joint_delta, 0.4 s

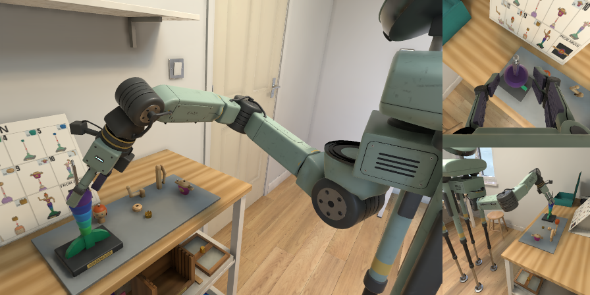R joints 25 104 -71 110 -100 84 57, 713 300 184, 49 28 -82, 50 -87 0, 64. Torso joints 601. Base. Camera 214 548 498, 48 -79 -39, -84 -54 5

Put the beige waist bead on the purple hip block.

R552496507517570553510480 B500500500
